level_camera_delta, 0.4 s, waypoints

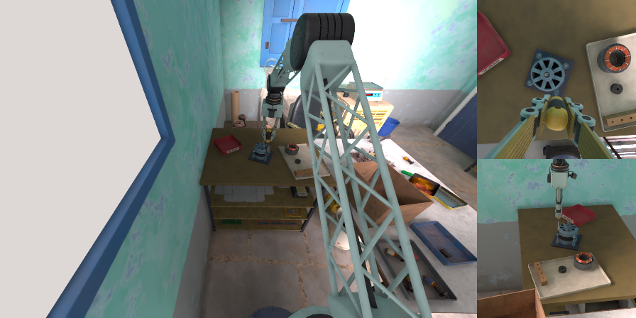R 199 618 932, 0 100 1, 98 0 -21, 29. Base. Camera 837, 0 66 75, 100 0 0

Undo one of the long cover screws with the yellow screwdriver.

R500494500500525500471 B500500500
